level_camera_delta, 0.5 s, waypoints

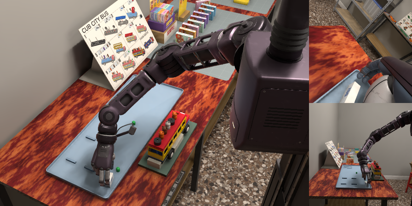R -146 943 720, 0 100 0, -18 0 -98, 55, tips 12 6 105, 20 73 105, 6 73 105, -8 34 56, -18 32 50. Base. Camera 987, 0 66 75, 100 0 0

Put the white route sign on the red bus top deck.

R500515500500500500501t500500500i500500500m500501500r500500500l500500499
